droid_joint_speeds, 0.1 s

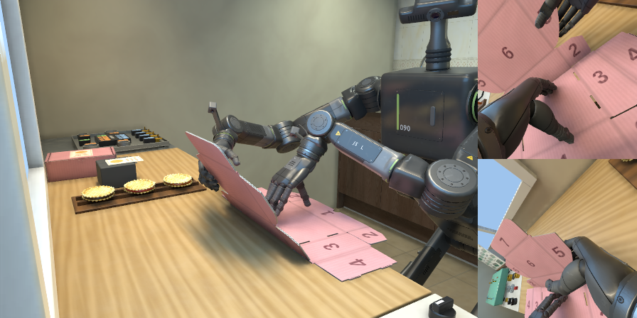R joints 60 35 -41 76 92 -49 67, 653 -119 962, 2 99 -17, 89 -9 -45, 58, tips 15 11 124, 21 85 125, 4 83 125, -12 83 122, -27 85 109. L joints 67 10 -63 95 31 -97 63, 520 -29 862, -8 -2 -100, -100 4 8, 96, tips 15 12 123, 21 -106 124, 4 -105 126, -13 -107 122, -28 -104 102. Torso joints 232. Base. Camera 1045 719 1223, -45 -86 -24, -88 47 -3

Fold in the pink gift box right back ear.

[0.01, 0.10, -0.12, -0.10, -0.05, -0.31, -0.05, 0.33, 0.000, -0.059, 0.000, 0.000, 0.049, 0.000, 0.000, 0.054, 0.001, 0.000, 0.058, 0.000, 0.000, 0.043, -0.010, 0.00, 0.00, 0.00, 0.00, 0.00, 0.00, 0.00, 0.09, 0.000, 0.000, 0.000, 0.000, 0.000, 0.000, 0.000, 0.000, 0.000, 0.000, 0.000, 0.000, 0.000, 0.000, 0.000, -0.001, 0.000, 0.000, 0.00]
